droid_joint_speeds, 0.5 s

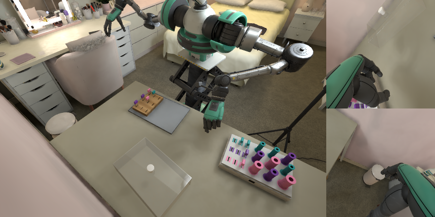R joints -4 63 48 129 74 -98 18, 382 -404 307, 0 0 -100, 100 0 0, 96, tips 15 -12 123, 21 106 124, 4 106 125, -13 107 122, -28 104 102. L joints 113 108 -123 136 35 -66 56, 375 425 110, -4 21 -98, -95 -31 -2, 21, tips 15 -22 124, 15 -72 125, 6 -43 73, -10 -40 63, -21 -39 59. Torso joints 237. Base. Camera 823 643 719, -42 -54 -73, -78 63 -2

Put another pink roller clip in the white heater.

[0.00, 0.00, 0.00, 0.00, 0.00, 0.00, 0.00, 0.00, 0.000, 0.000, 0.000, 0.000, 0.000, 0.000, 0.000, 0.000, 0.000, 0.000, 0.000, 0.000, 0.000, 0.000, 0.000, -0.09, -1.05, 0.03, -0.08, 0.10, -0.41, 0.84, 0.79, 0.000, 0.000, 0.000, 0.000, 0.000, 0.000, 0.000, 0.000, 0.000, 0.000, 0.000, 0.005, 0.000, 0.000, 0.000, 0.000, 0.000, 0.000, 0.000]
